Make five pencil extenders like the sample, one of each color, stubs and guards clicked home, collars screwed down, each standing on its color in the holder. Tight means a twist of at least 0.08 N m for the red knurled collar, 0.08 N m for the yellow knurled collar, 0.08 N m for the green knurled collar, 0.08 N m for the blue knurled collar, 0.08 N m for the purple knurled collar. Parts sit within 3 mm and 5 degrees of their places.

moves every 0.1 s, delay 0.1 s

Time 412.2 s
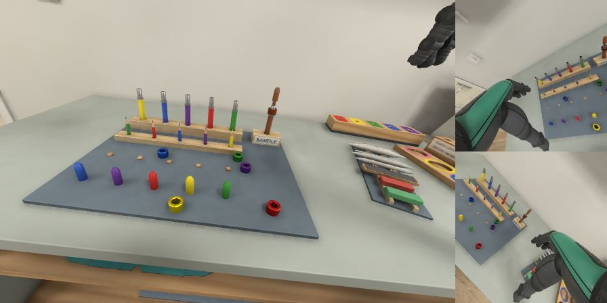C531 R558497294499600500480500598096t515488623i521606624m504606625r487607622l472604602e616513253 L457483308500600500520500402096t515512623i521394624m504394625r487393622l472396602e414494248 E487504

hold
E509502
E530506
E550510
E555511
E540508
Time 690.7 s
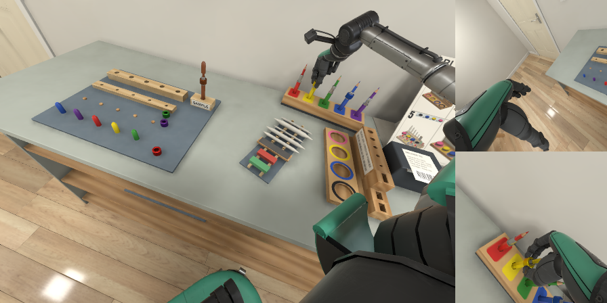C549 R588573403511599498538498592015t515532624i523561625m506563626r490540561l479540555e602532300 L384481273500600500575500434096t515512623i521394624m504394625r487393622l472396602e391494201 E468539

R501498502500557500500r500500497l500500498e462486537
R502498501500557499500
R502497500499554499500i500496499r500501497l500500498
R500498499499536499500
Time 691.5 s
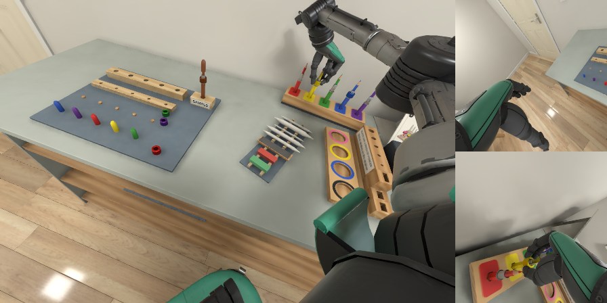C549 R588572403504599490597499524015t515532624i524561625m506563626r490542556l478541552e580526317 L384480273500600500575500434096t515512623i521394624m504394625r487393622l472396602e391493201 E468539

R500499499500499500500t500502499i500499500m500498499r501500500
R500499499500496500500t501500500i500500501m500501500l500499501
R500499499500478500500t500499500i500501500m500501500
R500500499499458500500t500498500i500502500m500502500
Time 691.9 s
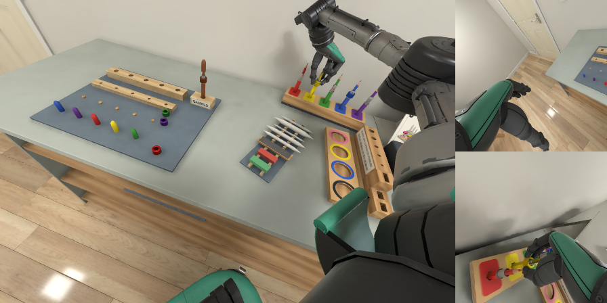C549 R588572403506599490593498537018t516531624i524561625m506565626r491542557l478541552e585527315 L384481273501600500575499434096t515512623i521394624m504394625r487393622l472396602e391493201 E468539

R500500498499447501500t500498500i500502500m500502500
R500500498499444501500i500502500
R500500498500444501500
R499500498500444501500i500501500r500499502l501500501
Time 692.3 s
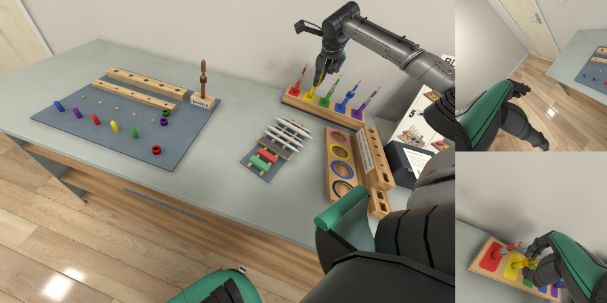C549 R588572403512599496540499592021t515529624i524564625m506566626r491542557l478540552e602531301 L384481273501600500575499434096t515512623i521394624m504394625r487393622l472396602e391493201 E468539

R500500498500445501500i500501500r500498503
R501500498500447501500t500499500i500502500r499499505l501498503
R502499499500449501500l500499505
R502499499500451501500r499500503
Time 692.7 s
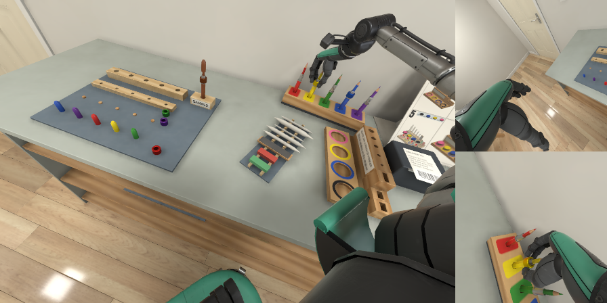C549 R588572402512599505466500594023t515528624i524565625m506567626r490540561l479539555e607532295 L384481273500600500575499434096t515512623i521394624m504394625r487393622l472396602e391493201 E468539

R501499499500452501500r500500502
R502500499500454501500m500499499r500500502l500500502e481492523
R502499500501457501500r500500502
R501497501501471501500r500500502
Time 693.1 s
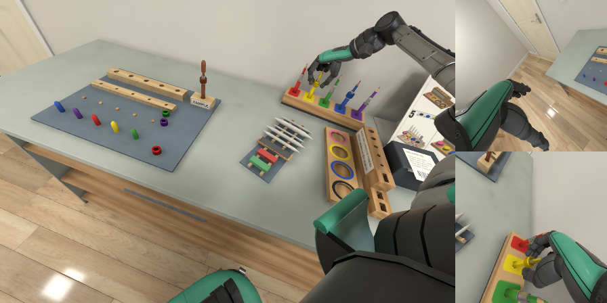C549 R589573402506599512415499553023t515528624i524566625m506566625r490540564l478539559e599530304 L384481273500600500575500434096t515512623i521394624m504394625r487393622l472396602e391493201 E468539

R499499500500487500500r500500502
hold
hold
hold
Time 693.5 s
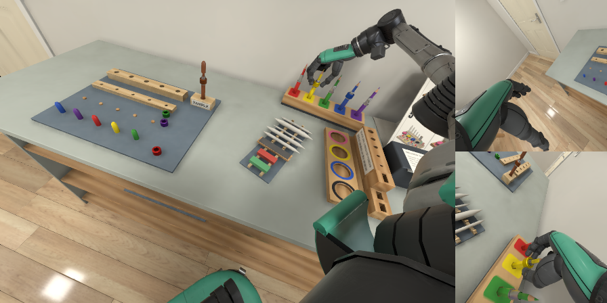C549 R589573402505599513410499543023t515528624i524566625m506565625r490540566l478539559e595530307 L384481273500600500575499434096t515512623i521394624m504394625r487393622l472396602e391493201 E468539

hold
hold
R500500500500501500500t500503500i500497500m500497500
R500501500500505500500i500496500m500496500
R500501500500520500500t500503500
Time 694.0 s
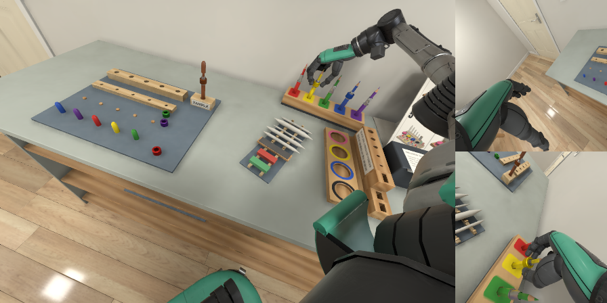C549 R589573402505599513410499544020t515529624i524564625m506564625r490540566l478539559e596530307 L384481273500600500575499434096t515512623i521394624m504394625r487393622l472396602e391493201 E468539

R499501500500535500500t500503500i500496500m500496500
R499500500501543500500t500501500i499500500m501500500
R498499501501546500500t501505499i499499499m500498499r500500499l501500499
R498499501501548500500t502509497i499497499m500496498r500500497l501500497
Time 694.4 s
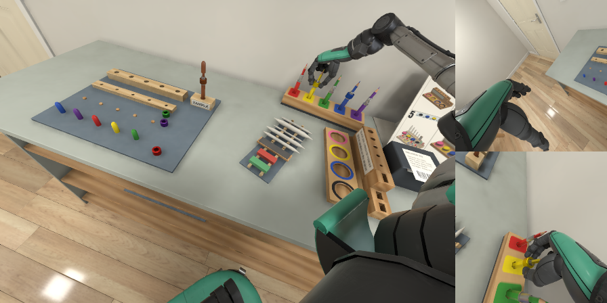C549 R588573403510599508442499582018t515530624i524563625m506563625r490540566l478539559e606532296 L384481273500600500575500434096t515512623i521394624m504394625r487393622l472396602e391493201 E468539

R498499501501550500500t502510497i499495499
R499499502501551500500t502510497i500494499m500495498r500500497
R499499502500554500500r500500497l501501498
R499499502500558499500m500494498l501501498
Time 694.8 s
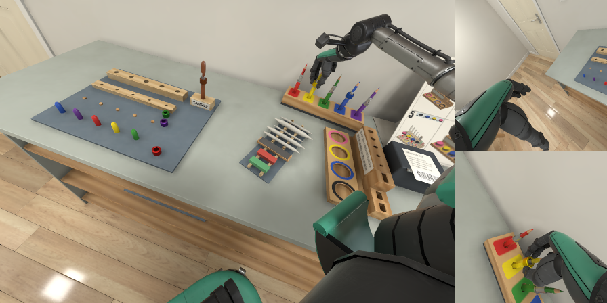C549 R588573403511599500511499599016t515532624i524562625m506562625r490540562l479539556e604532298 L384481273500600500575500434096t515512623i521394624m504394625r487393622l472396602e391493201 E468539

R500498502500560499500r500500497l500501498e467491535
R500498502500560499500m499495498r500500497l500500498
R500497501500548499500
R499499500499525498500r500501498l500501498
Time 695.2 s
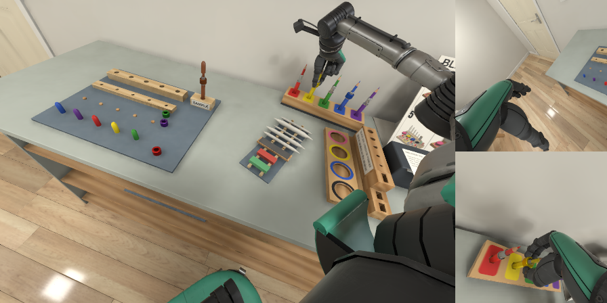C549 R588573403506599491581500558016t515531624i524562625m506562625r490540559l479540553e590529312 L384481273500600500575500434096t515512623i521394624m504394625r487393622l472396602e391493201 E468539

R499499499499507499500
hold
Rt502508498i499496498m500496498r500501499l500501499
Rt501504499i499498499m500498499
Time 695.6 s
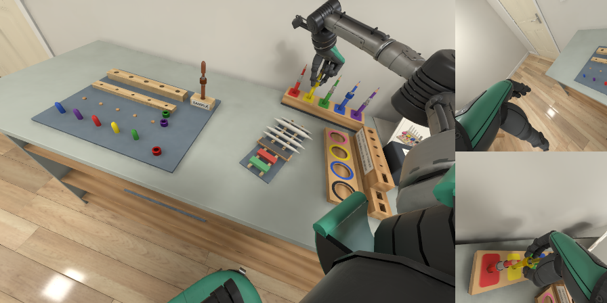C549 R588573403505599490588500548016t515531624i524562625m506561625r490541558l479541552e587529313 L384481273500600500575500434096t515512623i521394624m504394625r487393622l472396602e391493201 E468539

R500499500500498500500t499500500i500499500m500500501r500499500l500499500
R500499500500487500500t500499500i500501500m500501500r500499501l500499501
R500499499499468500500t500498500i500501500m500502500
R500500498499454500500t500498500i500502500m500502499
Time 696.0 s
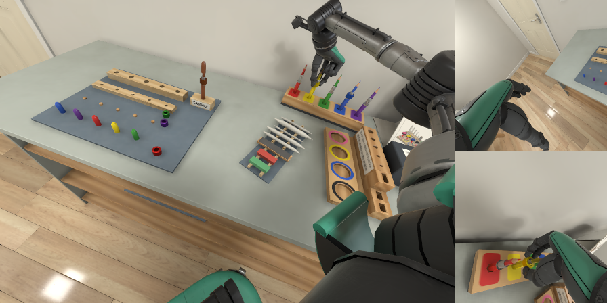C549 R588573403507599491581500559018t514530624i524563625m506563625r490540558l478541552e593530309 L384481273501600500575499434096t515512623i521394624m504394625r487393622l472396602e391493201 E468539

R500500497500448500500t500498500i500503500m500503500
R500501497500448501500i500504500m500503500r500500501l501500501
R500500498500448501500r500500503l500500502
R501500499501459501500t500499500r500500504
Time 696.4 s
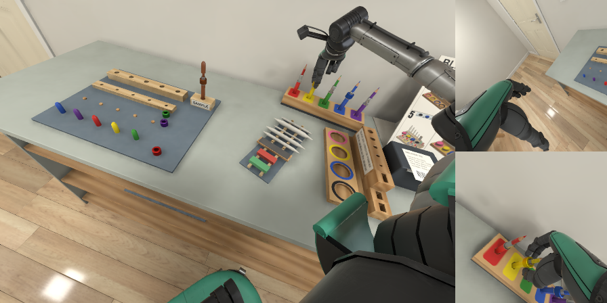C549 R588573403513599498520500598024t515528624i524567625m506566625r490540558l478541553e605532298 L384481273500600500575499434096t515512623i521394624m504394625r487393622l472396602e391494201 E468539

R501499500501479501500m500501500r500499503l501498503
Rr500500502l501498503
Rt501499500r500500502l501499503
Rr500500502l500500502
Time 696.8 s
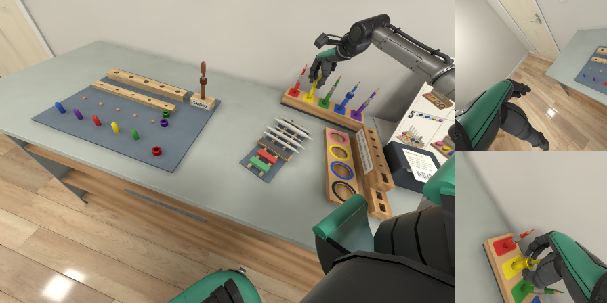C549 R588573403512599502492499600025t514527624i524568625m506567625r491540562l479539556e606532296 L384481273500600500575499434096t515512623i521394624m504394625r487393622l472396602e391493201 E468539

R501500499t500503500i499495500m500496500r500500504l500500503
R501500498500502500500
R501499498500506500500i500495500m500496500
R500499500500513500500t500503500i500495500m500496500
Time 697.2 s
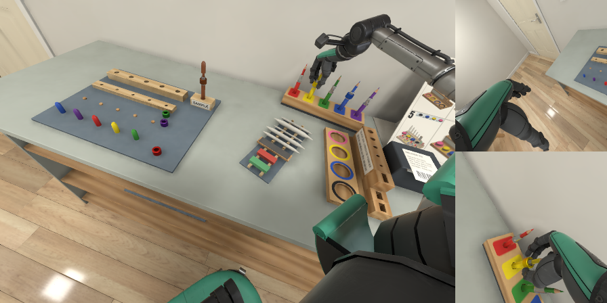C549 R588573402512599502495499600020t515529624i523564625m506564625r491540566l479539559e606532295 L384481273500600500575500434096t515512623i521394624m504394625r487393622l472396602e391493201 E468539

R500499501500517500500i500495500m500496500
R500499501500519500500t500498500i500501500m500495500
R500500500500519500500t501503499i499498499m500499499r499500499
R500500500500519499500t502511497i499494498m500497498r500500498l500501498
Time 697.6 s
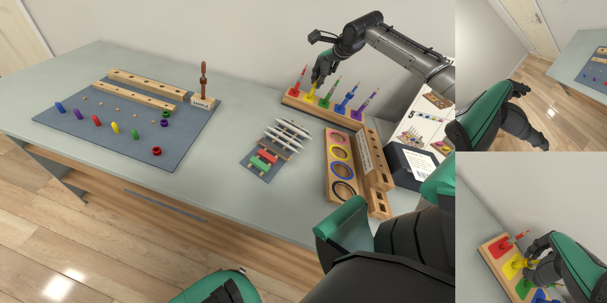C549 R588573403512599499519499598018t514528624i524562626m506561626r491540566l479539560e604532298 L384481273500600500575499434096t515512623i521394624m504394625r487393622l472396602e391493201 E468539

R500499500500519499500t502515496i499493498m500497498r500500497l501500497
R499499500500519500500i499492498m500495498r500500497l501500497
R499499500500518500500t502511497r500500497l501500497e491496511
R500499500499518500500r500500497
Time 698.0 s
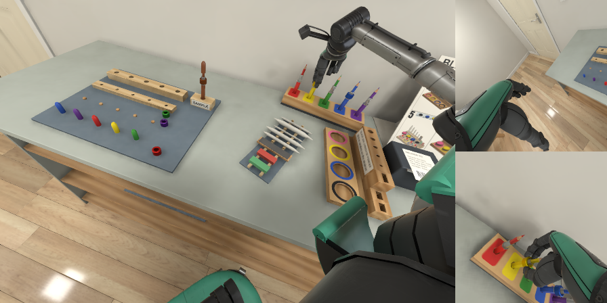C549 R588573403510599495545499589015t514532624i524562626m506561625r490540563l479539557e601531302 L384481273500600500575500434096t515512623i521394624m504394625r487393622l472396602e391493200 E468539

R500499500499519500500t503513496i498491497r500500497l500500498
R500499500500519499500t503515495m500494497r500500497l500500498
R500499500500519499500t503517495i498489496m500493497l500500498
R500499500500519500500t503514496i499491497m500494497r500501497l500501498e485495514
